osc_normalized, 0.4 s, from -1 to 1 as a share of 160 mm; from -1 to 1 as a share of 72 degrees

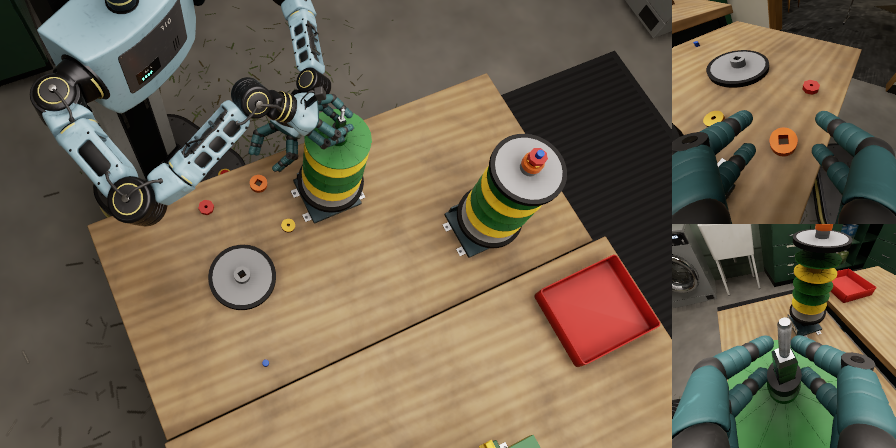R 564 85 372, 68 53 -51, 62 -78 1, 15, tips 19 -17 129, 19 14 128, -19 23 131, -19 -23 131. L 394 34 94, -2 -87 -49, -100 2 0, 58, tips 19 37 131, 19 -37 131, -19 -37 131, -19 37 131. Base. Camera 868 -558 1589, -14 34 -93, 82 57 8

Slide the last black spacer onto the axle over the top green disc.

[-0.033, -0.027, 0.014, 0.000, 0.000, 0.000, 0.22, 0.000, -0.077, 0.009, 0.000, 0.099, 0.015, 0.000, 0.097, 0.011, 0.000, -0.101, 0.012, -0.002, -0.054, -0.079, 0.000, 0.000, 0.000, -0.05, 0.000, 0.000, 0.000, 0.000, 0.000, 0.000, 0.000, 0.000, 0.000, 0.000, 0.000, 0.000, 0.000, 0.000, 0.000]
